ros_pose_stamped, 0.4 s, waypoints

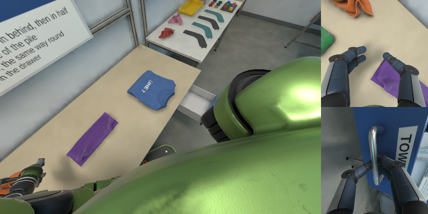R 244 -634 694, 73 47 -50, 42 27 87, 0, tips 0 -3 142, 12 0 145, -12 0 144. L 314 539 952, 34 46 -82, 89 -43 12, 38, tips 0 28 145, 12 -27 146, -12 -27 146. Base. Head -26 63. Camera 89 -29 1580, 41 -20 -89, -43 -90 0
right_pose: {position: {x: 0.2441, y: -0.6335, z: 0.6937}, orientation: {x: 0.417, y: 0.759, z: 0.439, w: 0.240}}
right_gripper: {position: 0.0000}
right_thumb: {thumb_x: 0.0000, thumb_y: -0.0033, thumb_z: 0.1422}
right_index: {index_x: 0.0115, index_y: 0.0001, index_z: 0.1446}
right_middle: {middle_x: -0.0115, middle_y: 0.0000, middle_z: 0.1443}
left_pose: {position: {x: 0.3138, y: 0.5391, z: 0.9523}, orientation: {x: -0.798, y: -0.523, z: -0.280, w: 0.106}}
left_gripper: {position: 0.0383}
left_thumb: {thumb_x: 0.0000, thumb_y: 0.0283, thumb_z: 0.1454}
left_index: {index_x: 0.0115, index_y: -0.0270, index_z: 0.1463}
left_middle: {middle_x: -0.0115, middle_y: -0.0273, middle_z: 0.1462}
base: {forward: 0.0000, left: 0.0000, turn_left: 0.000}
head: {pan: -0.449, tilt: 1.099}

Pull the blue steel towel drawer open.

right_pose: {position: {x: 0.2310, y: -0.6431, z: 0.6966}, orientation: {x: 0.417, y: 0.760, z: 0.437, w: 0.241}}
right_thumb: {thumb_x: 0.0000, thumb_y: 0.0223, thumb_z: 0.1255}
right_index: {index_x: 0.0115, index_y: -0.0214, index_z: 0.1311}
right_middle: {middle_x: -0.0115, middle_y: -0.0207, middle_z: 0.1312}
left_pose: {position: {x: 0.3135, y: 0.5392, z: 0.9524}, orientation: {x: -0.798, y: -0.523, z: -0.280, w: 0.106}}
left_thumb: {thumb_x: 0.0000, thumb_y: 0.0284, thumb_z: 0.1454}
left_index: {index_x: 0.0115, index_y: -0.0269, index_z: 0.1463}
left_middle: {middle_x: -0.0115, middle_y: -0.0269, middle_z: 0.1461}
base: {forward: -0.0002, left: 0.0000, turn_left: 0.000}
head: {pan: -0.448, tilt: 1.099}
